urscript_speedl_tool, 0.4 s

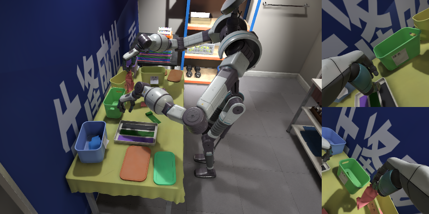R -232 819 1486, -10 100 -1, -96 -10 -28, 0, tips 22 59 150, 30 71 153, 5 62 154. L -221 981 1180, -5 100 1, 99 5 -13, 22, tips 21 -37 153, 30 -79 155, 6 -79 155. Base. Camera 1125, 2 63 78, 100 -2 0

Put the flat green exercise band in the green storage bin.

speedl(in_tool([-0.178, 0.062, -0.137, -0.20, -0.09, 0.14]), a=5) # right
rq_move(255) # right
set_thumb([0.000, 0.000, 0.000]) # right
set_index([0.000, 0.000, 0.000]) # right
set_middle([0.000, 0.000, 0.000]) # right
speedl(in_tool([-0.146, 0.131, 0.103, -0.06, 0.01, -0.05]), a=5) # left
rq_move(208) # left
set_thumb([0.000, 0.000, 0.000]) # left
set_index([0.000, 0.000, 0.000]) # left
set_middle([0.000, 0.000, 0.000]) # left
set_base([0.000, 0.000, 0.000])
